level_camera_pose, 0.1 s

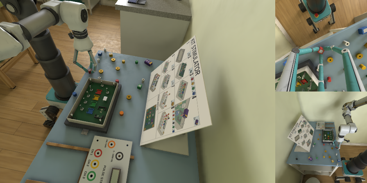R -218 538 558, 0 100 0, 92 0 40, 18, tips 0 -14 198, 14 7 199, -14 8 199. Base. Camera 557, 6 78 62, 100 -8 0
R445634390500600500592500540018t500500500i500500500m500500500 B500500500

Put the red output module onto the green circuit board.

R447626388500600500586500551003t500510497i484492494m516492494
